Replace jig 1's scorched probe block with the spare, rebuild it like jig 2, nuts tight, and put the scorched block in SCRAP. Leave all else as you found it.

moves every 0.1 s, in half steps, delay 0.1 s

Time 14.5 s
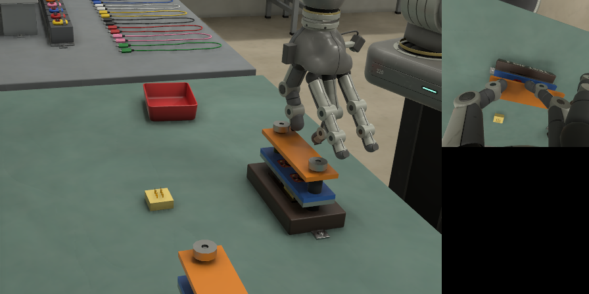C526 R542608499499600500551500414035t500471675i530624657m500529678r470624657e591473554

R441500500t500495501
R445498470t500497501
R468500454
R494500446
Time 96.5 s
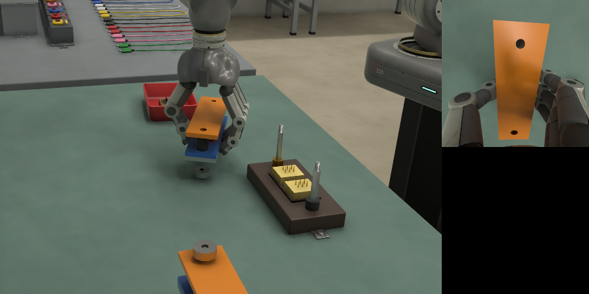C526 R500623520502600500599498489050t500463675i530535678m500535678r470535678e558488559

R522432482502494499500
R529442472500490500500
R536450468500488500500
R541458464502486499500
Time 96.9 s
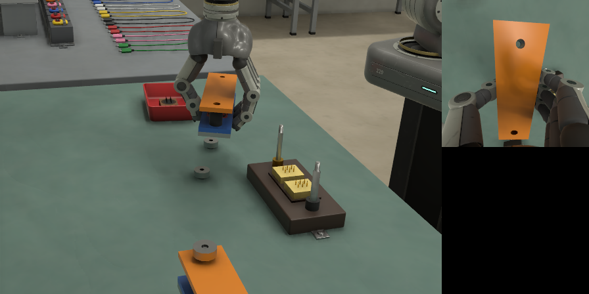C526 R505609515502600500600498495050t500463675i530535678m500535678r470535678e568481560

R546464461502486499500
R548474457502486499500
R551480455502484499500
R551484455500484500500
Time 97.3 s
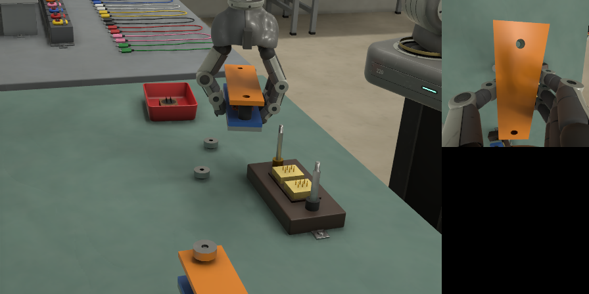C526 R515602506502600502600498506050t500463675i530535678m500535678r470535678e575478559

R551486455500484500500
R551488455500484500500
R551488455500484497500
R551492455500484497500
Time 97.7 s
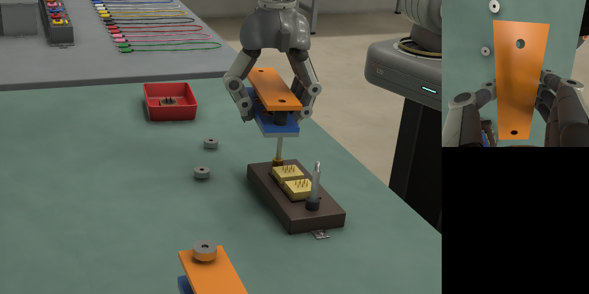C526 R527600496502600502598498519050t500463675i530535678m500535678r470535678e580476556

R548496457500484500500
R541508464500486500500
R531518474500490500500
R517522486500494500500
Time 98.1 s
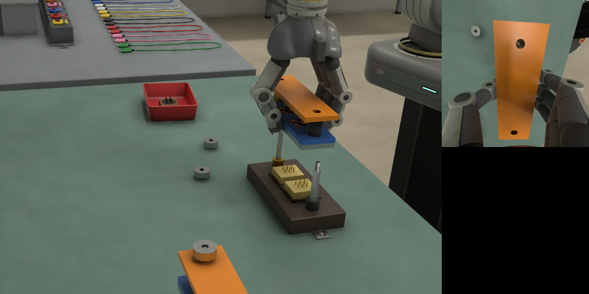C526 R537601487502600503596498530050t500463675i530535678m500535678r470535678e581476553

R507520495
R502516499
R500510500
R498504501
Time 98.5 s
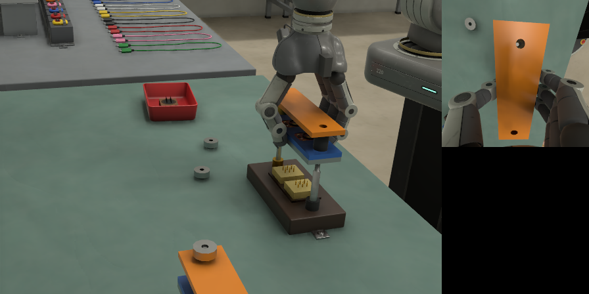C526 R538606485502600503595498531050t500463675i530535678m500535678r470535678e579478551

hold
hold
hold
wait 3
R502500499
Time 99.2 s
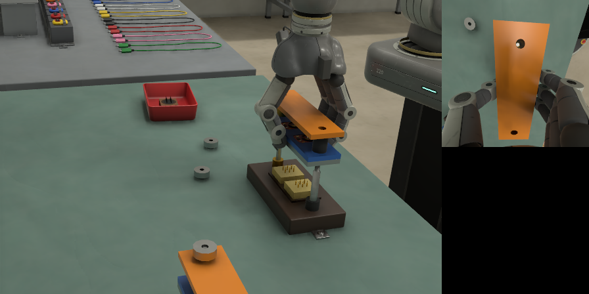C526 R538607486502600502595498531050t500463675i530535678m500535678r470535678e578478551

R503506500
R501508502
R500506500
R500506500
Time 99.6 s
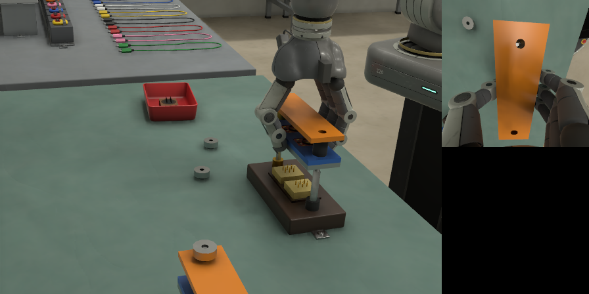C526 R538608486502600502595498531050t500463675i530535678m500535678r470535678e578478551

R500508500
R501508502
R501506502
R500506500
